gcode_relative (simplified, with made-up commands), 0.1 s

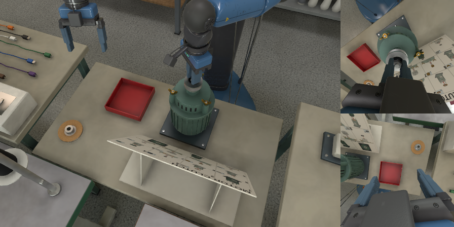R 435 -426 350, 34 6 -94, 17 -99 0, 94. L 448 -91 296, 0 0 -100, 79 62 0, 18. Base. Camera 938 -45 914, -49 -13 -86, -20 98 -3

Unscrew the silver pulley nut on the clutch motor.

T2 G91 G1 X0.0 Y0.0 Z0.0 A0.0 B0.0 C0.0 S29.1
